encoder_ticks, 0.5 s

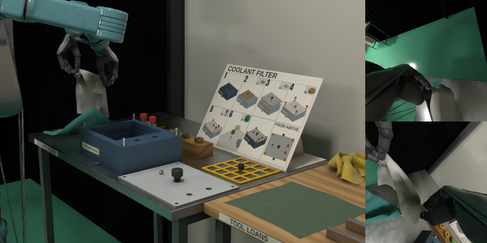R joints 78 32 -88 110 51 -75 66, 453 -73 205, -16 -2 -99, 95 26 -16, 0, tips 14 45 123, 22 55 126, 5 49 123. L joints 87 24 -90 96 91 -100 -153, 429 102 232, 26 -29 -92, 65 -65 39, 0, tips 15 -45 122, 21 -57 125, 4 -53 123. Torso joints 417. Base. Camera -447 -1663 511, 60 76 -24, 79 -62 0
2931,2412,1051,3294,2629,1191,2802,0,14,45,123,22,55,126,5,49,123,3034,2321,1024,3144,3087,910,313,0,15,-45,122,21,-57,125,4,-53,123,417,0,0,2048

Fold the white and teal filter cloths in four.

2965,2381,1055,3309,2644,1090,2928,0,17,57,118,20,40,120,4,48,123,3048,2377,1000,3199,3046,939,162,0,17,-56,117,20,-46,121,4,-53,123,417,0,0,2048
